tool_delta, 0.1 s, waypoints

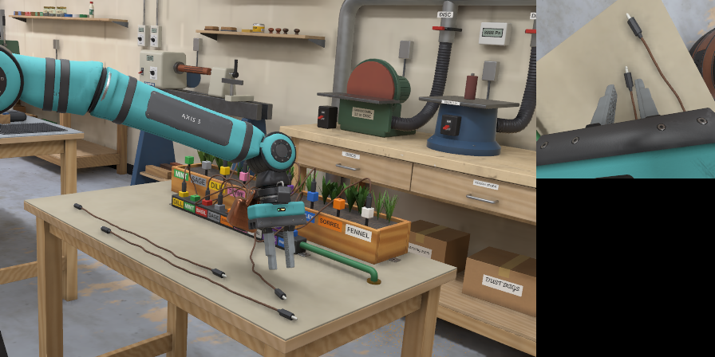R 54 435 1169, 15 93 -32, -91 0 -42, 29. Camera 505, 1 22 98, 100 -6 0

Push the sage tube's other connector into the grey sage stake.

R485504550499500501500
